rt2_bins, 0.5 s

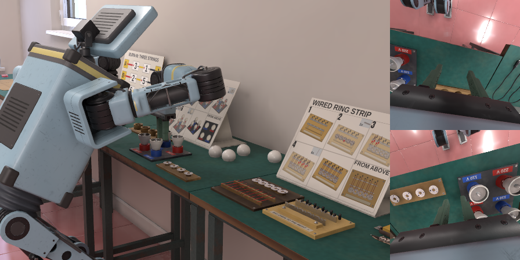R 393 -99 101, -1 1 -100, 7 100 1, 27. L 372 259 133, 0 0 -100, 7 100 0, 60. Base. Camera -689 -1739 603, 58 78 -24, 80 -60 1

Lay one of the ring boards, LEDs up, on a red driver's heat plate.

0 112 41 112 128 128 128 161 128 128 128 128 128 128 116 128 128 128
